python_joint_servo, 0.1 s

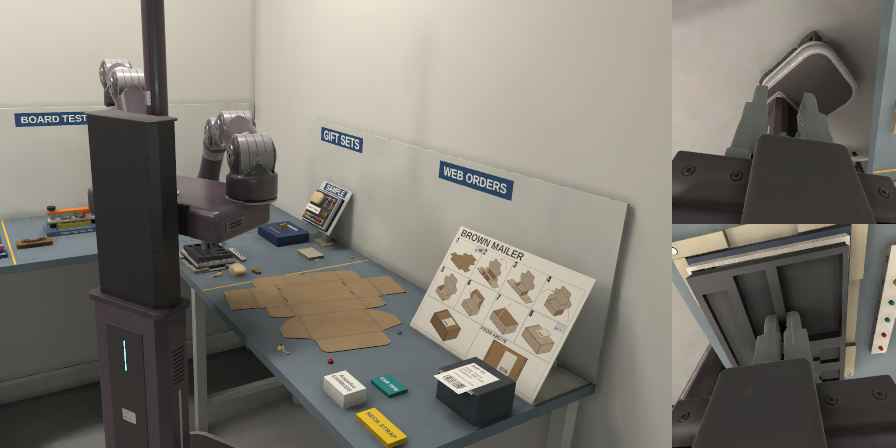R joints -52 74 16 50 4 42 -11, 359 213 45, -6 -1 -100, 86 -50 -5, 7. L joints 59 34 37 124 -1 -15 -22, 172 372 107, 0 0 -100, 60 -80 0, 30. Torso joints 828. Base. Camera -1155 -1071 742, 85 45 -29, 48 -88 4
right.servo_j([-0.911, 1.299, 0.285, 0.874, 0.064, 0.729, -0.184])
right.gripper.move(0.007)
left.servo_j([1.025, 0.588, 0.653, 2.161, -0.012, -0.259, -0.375])
left.gripper.move(0.030)
torso.move(0.828)
base.move(0.000, 0.000, 0.000)

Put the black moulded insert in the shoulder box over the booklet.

right.servo_j([-0.926, 1.279, 0.314, 0.901, 0.026, 0.658, -0.141])
right.gripper.move(0.000)
left.servo_j([1.026, 0.588, 0.653, 2.161, -0.013, -0.259, -0.376])
